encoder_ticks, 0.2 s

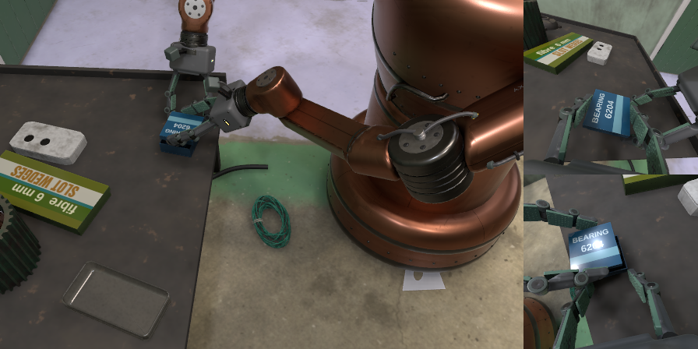R joints -51 55 19 108 -60 19 -75, 310 -556 23, 50 12 -86, 24 -97 0, 75. L joints 96 -20 -109 70 4 -40 -92, 365 -528 72, 19 -80 -57, -97 -23 0, 80. Torso joints 10. Camera 951 -13 861, -54 -29 -79, -47 88 0
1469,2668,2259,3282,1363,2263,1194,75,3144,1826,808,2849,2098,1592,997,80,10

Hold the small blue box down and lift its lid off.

1471,2667,2259,3280,1364,2265,1193,73,3141,1904,805,2985,2059,1531,1015,77,9
